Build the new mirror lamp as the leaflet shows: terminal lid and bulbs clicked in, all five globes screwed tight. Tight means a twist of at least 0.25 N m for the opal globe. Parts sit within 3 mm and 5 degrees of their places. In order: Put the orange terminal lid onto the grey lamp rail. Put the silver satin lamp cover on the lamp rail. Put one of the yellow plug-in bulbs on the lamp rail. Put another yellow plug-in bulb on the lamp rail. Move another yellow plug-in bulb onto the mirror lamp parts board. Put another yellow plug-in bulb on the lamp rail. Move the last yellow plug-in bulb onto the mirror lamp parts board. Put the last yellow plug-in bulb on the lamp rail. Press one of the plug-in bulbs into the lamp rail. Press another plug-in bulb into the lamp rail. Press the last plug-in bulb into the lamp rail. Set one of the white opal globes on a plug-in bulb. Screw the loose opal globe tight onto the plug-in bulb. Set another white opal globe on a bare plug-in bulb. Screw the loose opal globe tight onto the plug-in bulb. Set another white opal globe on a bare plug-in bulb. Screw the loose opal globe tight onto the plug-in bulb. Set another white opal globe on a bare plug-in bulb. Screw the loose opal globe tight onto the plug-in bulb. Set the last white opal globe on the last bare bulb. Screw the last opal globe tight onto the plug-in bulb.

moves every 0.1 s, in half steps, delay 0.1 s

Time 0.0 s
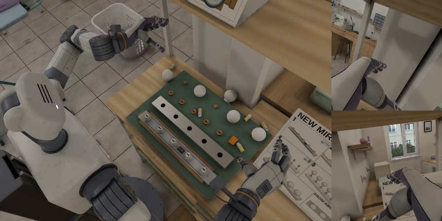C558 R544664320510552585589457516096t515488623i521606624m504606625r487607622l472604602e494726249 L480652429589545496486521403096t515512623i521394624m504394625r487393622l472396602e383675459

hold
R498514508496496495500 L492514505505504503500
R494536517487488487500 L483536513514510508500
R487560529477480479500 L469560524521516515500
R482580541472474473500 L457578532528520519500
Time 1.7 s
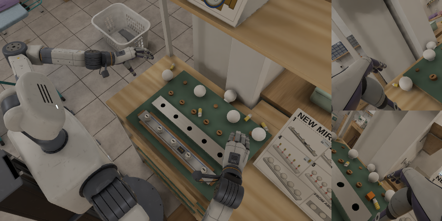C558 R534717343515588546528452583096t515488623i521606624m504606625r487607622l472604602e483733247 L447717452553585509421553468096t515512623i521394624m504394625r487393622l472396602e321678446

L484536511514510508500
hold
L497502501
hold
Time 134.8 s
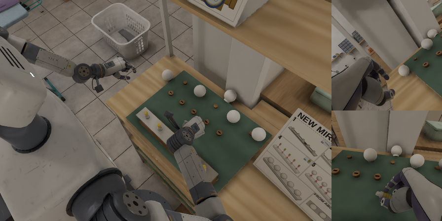C558 R496736383473585544586500552002t515534624i516558625m506544569r491540560l479540555e514689269 L435715439541588523424547455014t515473624i515432625m506456574r490460566l479461559e334630420

R501490501l499501499
Rt501506498r499502500
R500500500
R499500499499498499500
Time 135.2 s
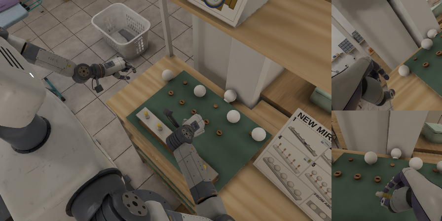C558 R496733383473585544586500552003t515534625i516559626m506544566r490541558l478541553e514688269 L435715439541588523424547455014t515473624i515432625m506456574r490460566l479461559e334630419

R497496497494488492500e519486509
R497490497489474485500
R494486497485464481500
R491484495483458477500t501507498i501494498
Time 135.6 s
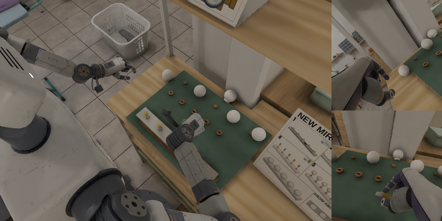C558 R496732383474589539581497559003t515534625i516559626m506544566r490542559l478541553e518685271 L435715439541588523424547455014t515473624i515432625m506456574r490460566l479461559e334630419

R490484493482456475500t501506498
R490484493482456475500e541456529
R490484493483456477500e538454529
R490486493485456475500t501508498i501494498e531460525
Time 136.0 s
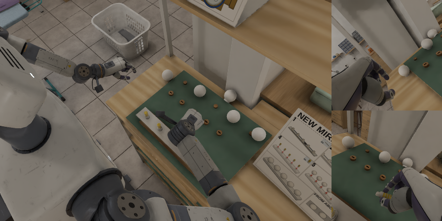C558 R494729381482596520557494582003t515533624i516559625m506544566r490542559l478541553e526677276 L435715439541588523424547455014t515473624i515432625m506456574r490460566l479461559e334631420

R487488491489456474500t501507498i501495498e525464523
R484488488493456472500
R484488485497456470500
R484490485500456470500
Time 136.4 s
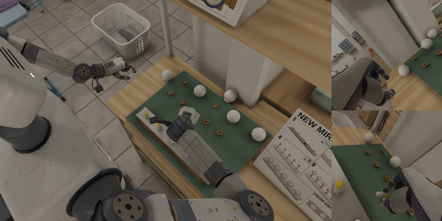C558 R492726378497600508527493596003t515534624i516559625m506544566r490542559l478541553e532670281 L435715439541588523424547455014t515473624i515432625m506456574r490460566l479461559e334631420

R484492482504456471500
R484492482507458471500
R483494480508458470500e514478494
R485494481508458470500
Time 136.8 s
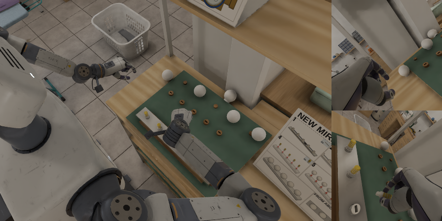C558 R489724375516598512494489599003t515534624i516559625m506544566r490542559l478541553e534665280 L435715439541588523424547455014t515473624i515432625m506456574r490460566l479461559e334630420

R483494480507456471500
R483494480507456471500
R485496481510458471500
R486496479510458471500
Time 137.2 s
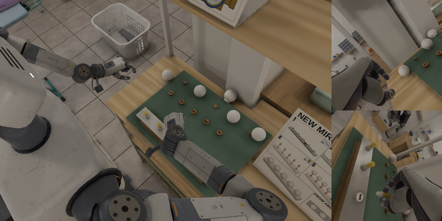C558 R486723371531591525461488591003t515534624i516559625m506544566r490542559l478541553e537661279 L435715439541588523424547455014t515473624i515432625m506456574r490460566l479461559e334630420

R486498479511456473500
R488500481516456474500e513478482
R489502479519456476500
R491504481520456481500t501506499
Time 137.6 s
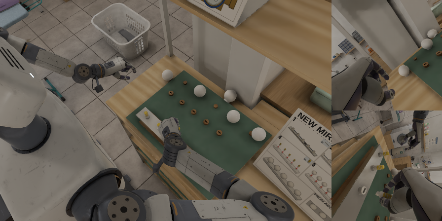C558 R484722368538581545432492573003t515534624i516559625m506544566r490542559l478541553e539657276 L435715439541588523424547455014t515473624i515432625m506456574r490460566l479461559e334630419

R492506482523456483500
R494508483525456485500t501508498i501493498r500500499
R495510482526456486500t501510497i501491497m500501499r500501498l501500499
R495510485525458487500t501511497i501490497m500501498
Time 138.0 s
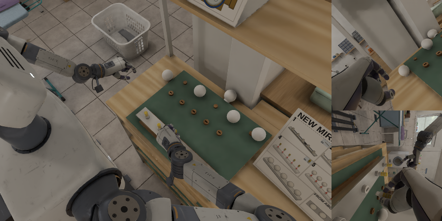C558 R481722365531566568412493546003t515534625i516559625m506544566r490542559l478541553e540657267 L435715439541588523424547455014t515473624i515432625m506456574r490460566l479461559e334630420

R496510486522464490500t502512496i502489496r500501498l500501498
R498508490518472492500t501510497i501490497m500500498
R498506493510484495500t502512496i502489496
Rt501508498i501493498
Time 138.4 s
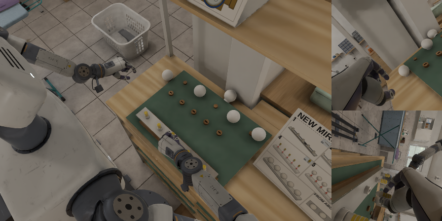C558 R480724363515552584402495521002t516534624i516559625m507545564r490543556l478542551e535663255 L435715439541588523424547455014t515473624i515432625m506456574r490460566l479461559e334630420

Rt501505499i501495499m500500501r500500501l501499501
R501500501500500500500
Rm500499502r500499502l501499502
hold
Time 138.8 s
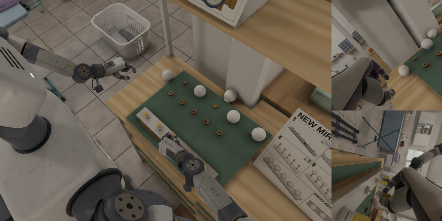C558 R480724362513551585402495518003t516534625i516559625m507545564r490543557l478541552e534663254 L435715439541588523424547455014t515473624i515432625m506456574r490460566l479461559e334630420

hold
R500504500
R497510500
R497512500500500497500
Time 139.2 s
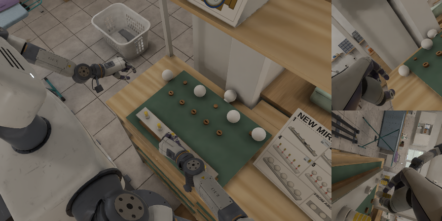C558 R480724362513551585402496518003t516534625i516559625m507544565r490542558l479541553e534664254 L435715439541588523424547455014t515473624i515432625m506456574r490460566l479461559e334630420

R500512500
R500510500
R499512499
R500508500
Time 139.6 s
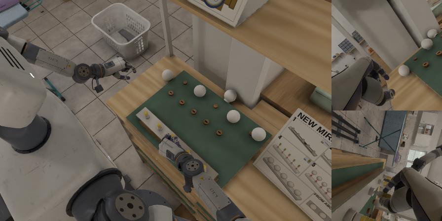C558 R480727362514551585402497518003t516534625i516559626m507544565r490542558l479541553e533665254 L435715439541588523424547455014t515473624i515432625m506456574r490460566l479461559e334630420

R500506500
R500504500
R500506500
hold
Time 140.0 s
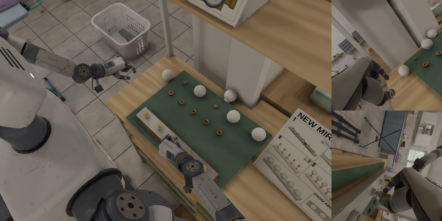C558 R480728362514551585402497518003t516534625i516559625m507544565r490542558l479541553e532667254 L435715439541588523424547455014t515473624i515432625m506456574r490460566l479461559e334630420

R500504500
R500504500
R500504500
R500506500
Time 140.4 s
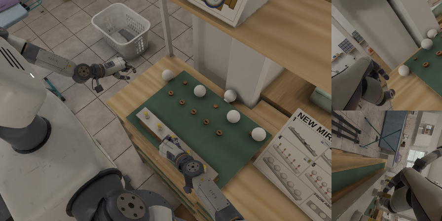C558 R480729362514551585402497518003t516534625i516559625m507544565r490542558l479541553e532667253 L435715439541588523424547455014t515473624i515432625m506456574r490460566l479461559e334630420

R500508500
R500506500
hold
hold
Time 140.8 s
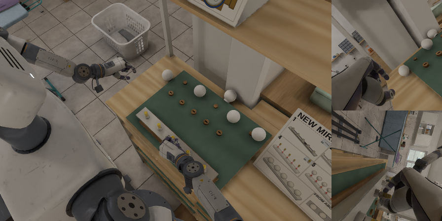C558 R480730362514550585402497518003t516534625i516559625m507544565r490542558l479541553e531669253 L435715439541588523424547455014t515473624i515432625m506456574r490460566l479461559e334630420

hold
Rt500505499i500496499m500500501
Rt500502500i500499500
R500502503t500499500i500501500m500500499
Rt500497500i500503500m500500499
Rt501495500i500505500
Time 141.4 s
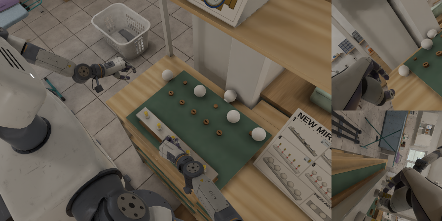C558 R480730362514551585402497518004t515533625i516560626m507544565r490542558l479541553e531669253 L435715439541588523424547455014t515473624i515432625m506456574r490460566l479461559e334630420

Rt500493499i499508499m500501503r500500502l500500502
Rt500495500i499505500m500500504l500500503
Rt499498500r500497504l500499503
Rr500498504l500500503
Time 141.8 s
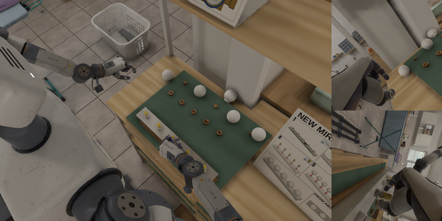C558 R480731362514551585402497518014t515527624i515567625m507544567r490542560l478541555e531669253 L435715439541588523424547455014t515473624i515432625m506456574r490460566l479461559e334630420

Rm500500502l500500502
R500498500r500500502l500500502
R500490500m500500502r500500502
R500478500m499500502
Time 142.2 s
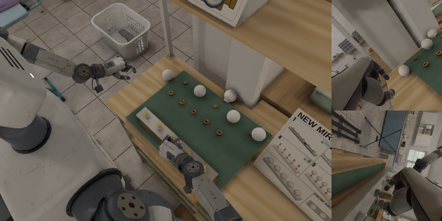C558 R480730362514551585402497518014t515527625i515567626m507544569r490540564l478540558e531669253 L435715439541588523424547455014t515473624i515432625m506456574r490460566l479461559e334630420

R501466499m499500502
R501462499m500500502r500501501l501499501
R500476500m500500502
R500490500m500500502
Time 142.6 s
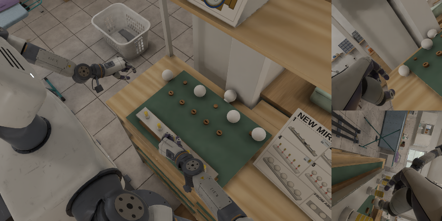C558 R480724362514550585402497518014t515527625i515567626m506543572r490540565l478540559e535663254 L435715439541588523424547455014t515473624i515432625m506456574r490460566l479461559e334630420

Rm500500502
hold
hold
Rt515507499i500511501m500500505r500500501
Rt540524491i499538496m498510531r500500517l500498505
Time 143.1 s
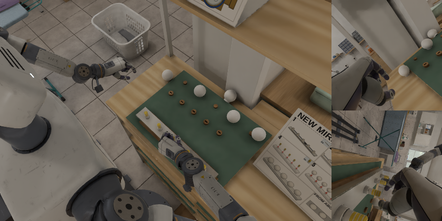C558 R480723362514551585402497518014t515527625i515567626m506543574r490540566l479539559e535662255 L435715439541588523424547455014t515473624i515432625m506456574r490460566l479461559e334630420

Rt550543476i507562483m496553551r496526548l497507529
Rt536556461i509559474m495597531r492578547l488541544
Rt503558455i509538476m500598496r492598516l478573527
Rt490538469i507516486m502561476r497576487l483572501
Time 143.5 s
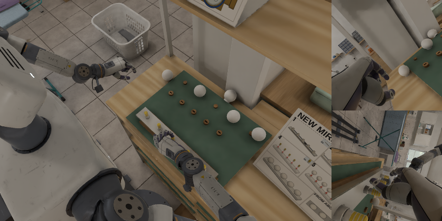C558 R480723362514551585402497518028t567565604i520626613m502591627r486565615l476546589e535662255 L435715439541588523424547455014t515473624i515432625m506456574r490460566l479461559e334630420

Rt486519486i504507493r500532482l492544484
Rt492505498r500510491l499518486
R500496500t496501502m500502498r500506494l501508493
R499476501t498500501
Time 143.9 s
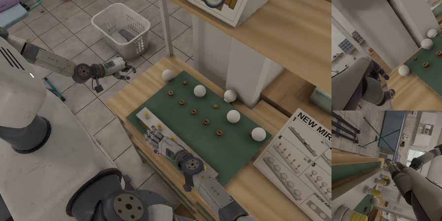C558 R480723362514551585402497518029t557604574i527643598m504652603r483640602l458618589e535662255 L435715439541588523424547455014t515473624i515432625m506456574r490460566l479461559e334630420

R497454506499504501500
R493452526494522513500r500501499l500501499
R484460548489540527500l500501498 L499500501
R479472559486550533500e498518568
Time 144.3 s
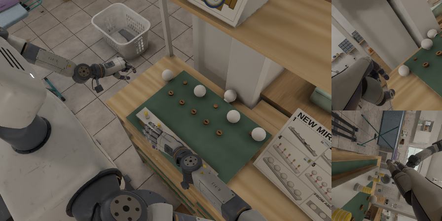C558 R479716364517552583403494524029t555604575i527643597m504653602r483645598l460623585e539656259 L435715439541588524424547455014t515473624i515432625m506456574r490460566l479461559e334630420

R478482561486552536500e485534570
R475490558489554536500l500501499
R473494557491554537500
R472494555493554537500
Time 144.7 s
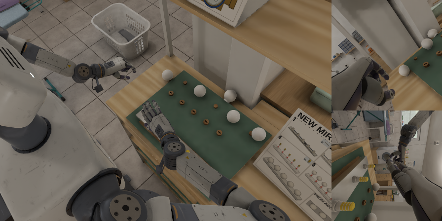C558 R475712376531566568423475559030t555604575i527643597m504653602r483645597l460622586e536663273 L435715439540588523424547455014t515473624i515432625m506456574r490460566l479461559e334630420

R471496552496554537500l500501498
R468498550499556537500e422580548
R466500547502556537500e412578547
R464506546505556537500l500501499e400576542
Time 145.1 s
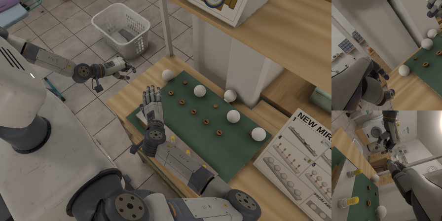C558 R470712387534578552461461583030t555604575i527643597m504653602r483645597l461622586e523679284 L435715439540588523424547455014t515473624i515432625m506456574r490460566l479461559e334630420

R464516543506556535500e390570535
R464538537510556533500l499502498e382564526
R463562534512556532500l499501498e376556517
R463582532513554531500l499501498e376546515
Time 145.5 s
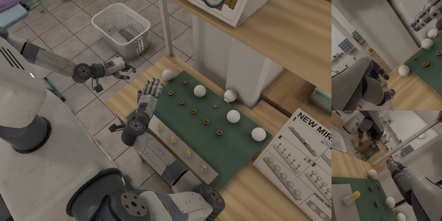C558 R462715395531585542508454588030t555604575i527643597m504653602r483645597l460623585e501693292 L435715439540588523424547455014t515473624i515432625m506456574r490460566l479461559e334630420

R465590527513548528500e389530518
R473586518511538521500l500501498e428512526
R484572512506524514500e457502526
R493558507503512506500e478500515
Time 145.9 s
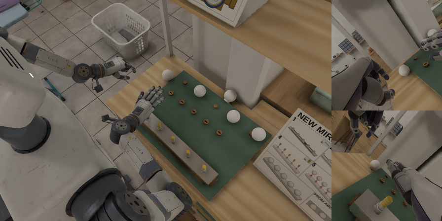C558 R455733401528588539546452575030t555604575i527643597m504653602r483645597l460622587e480700296 L435715439541588523424547455014t515473624i515432625m506456574r490460566l479461559e334630420

R497550500l500502498
R499540499
R500534500
R500528500l499502498
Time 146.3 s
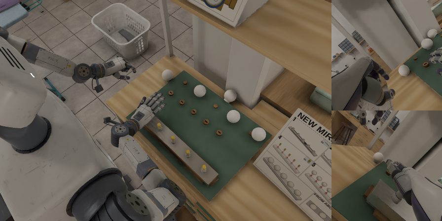C558 R454744402528588538551453572030t555604575i527643597m504653602r483645597l460622586e476700298 L435715439540588523424547455014t515473624i515432625m506456574r490460566l479461559e334630420

R501534496
R503536497
Rl500501498
hold
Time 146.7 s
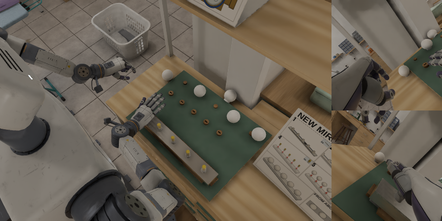C558 R453744402527588539551452571030t555604575i527643597m504653602r483645597l460623585e476700299 L435714439541588524424547455014t515473624i515432625m506456574r490460566l479461559e334630420

hold
R504510496499502499500l500501499
R505484494
R514458491l500502498e522500490
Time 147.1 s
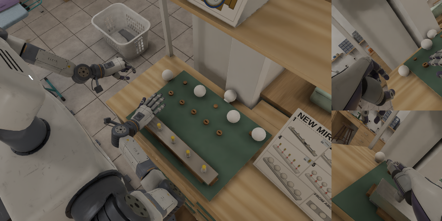C558 R453744402526589538552454572030t555604575i527643597m504653602r483645597l460622586e476700298 L435715439541588524424547455014t515473624i515432625m506456574r490460566l479461559e334630420

R526442477503502497500l500502498e536498481
R544458451501504499500e545500457
R562484432501508499500e549502437
R559508435e545502438
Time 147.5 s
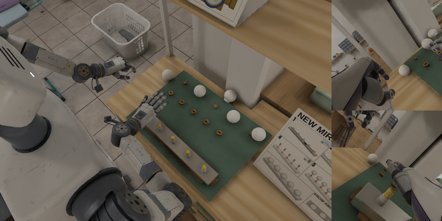C558 R459735397528588538553453571030t555604575i527643597m504653602r483645597l460624584e482700293 L435715439541588523424547455014t515473624i515432625m506456574r490460566l479461559e334630420

R544522454500504500500l500499501e532500453
R524536476e513500474
R508542491500502500500e498502490
R499540499
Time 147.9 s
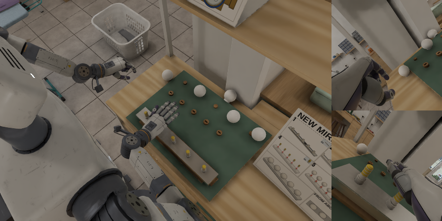C558 R468739386529588537555453569030t555604575i527643597m504653602r483645597l460624585e489700283 L435714439540588523424547455014t515473624i515432625m506456574r490460566l479461559e334630420

R499532501
R500528500
R500536497
R501536496
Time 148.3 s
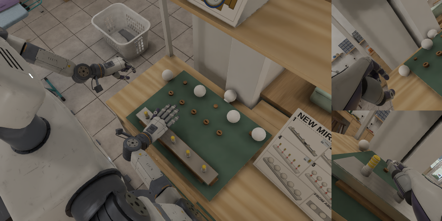C558 R468744386529588538555452568030t555604575i527643597m504653602r483645597l460623585e488701283 L435714439541588524424547455014t515473624i515432625m506456574r490460566l479461559e334630420

hold
hold
hold
R503510497
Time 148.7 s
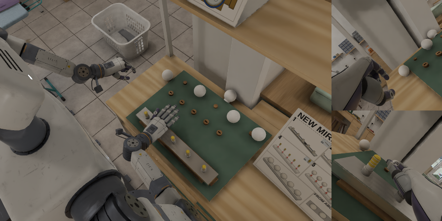C558 R468745386529588537555453569030t555604575i527643597m504653602r483645597l460623585e488701283 L435714439541588524424547455014t515473624i515432625m506456574r490460566l479461559e334630420

R504484496
R512458489e518496489
R524440476503504497500e532490480
R544458451501506499500e540488456
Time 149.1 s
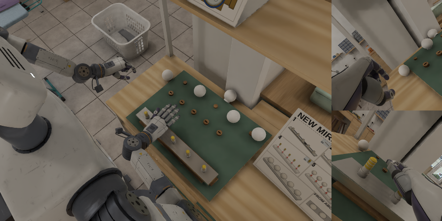C558 R469741385529589536555454569030t555604575i527643597m504653602r483645597l460623585e489701282 L435715440540588523424547455014t515473624i515432625m506456574r490460566l479461559e334630420

R560486433500506500500e545486435
R561510436500506500500e539486436
R547522454e527488452
R524534476e510494474
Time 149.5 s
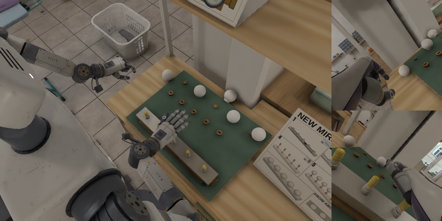C558 R478736375531588536558453567030t555604575i527643597m504653602r483645597l460623585e498698271 L435714439541588523424547455014t515473624i515432625m506456574r490460566l479461559e334630420

R508542491500502500500e497502492
R499540499e490504502
R499532499
R500528500
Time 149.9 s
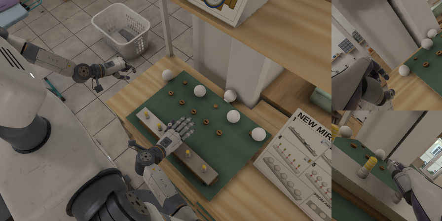C558 R483744370531588535559453566030t555604575i527643597m504653602r483645597l460623585e498698267 L435715439541588523424547455014t515473624i515432625m506456574r490460566l479461559e334630420

R500536497
R500536497
hold
hold
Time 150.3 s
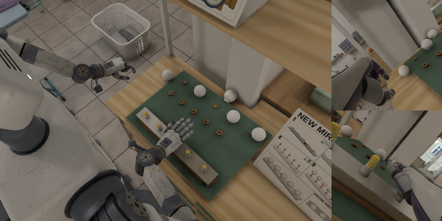C558 R483744370531588536559453565030t555604575i527643597m504653602r483645597l460623585e498698268 L435714439541588524424547455014t515473624i515432625m506456574r490460566l479461559e334630419

hold
R503510497
R504484496
R512458489e516492488
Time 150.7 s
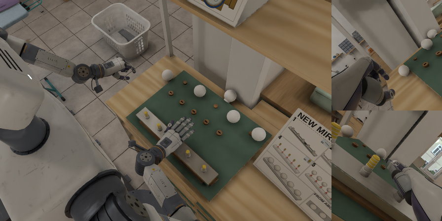C558 R483744370530589535559454566030t555604575i527643597m504653602r483645597l460623585e498698267 L435715439541588524424547455014t515473624i515432625m506456574r490460566l479461559e334630419

R523440478503502497500e529484477
R544458451501506499500e536476454
R560486433501508499500e538470437
R561508436e532470438
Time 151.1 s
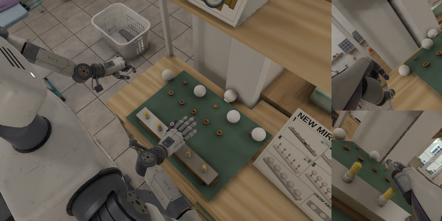C558 R488735365531588535560453565030t555604575i527643597m504653602r483645597l460623585e503695262 L435715439541588523424547455014t515473624i515432625m506456574r490460566l479461559e334630420

R546522452500504500500e520476454
R526534475
R508542491
R499540499
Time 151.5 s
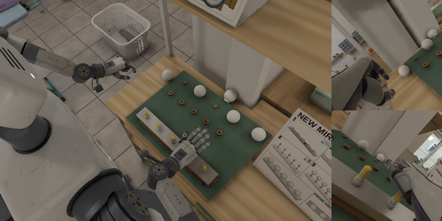C558 R498739354533588534562453563030t555604575i527643597m504653602r483645597l460623585e508690252 L435714439541588523424547455014t515473624i515432625m506456574r490460566l479461559e334630420

R497534500
R500530500
R500536497
hold
